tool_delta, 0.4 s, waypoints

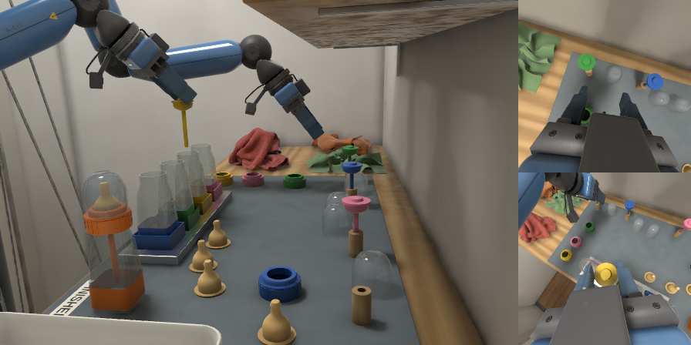R -147 48 844, 61 72 33, 47 0 -88, 42. L 123 151 998, 59 81 -5, -8 0 -100, 60. Base. Camera 306, -1 24 97, 100 5 0

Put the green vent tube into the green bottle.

R496499505500500500498 L551450555502516498500 B500500500
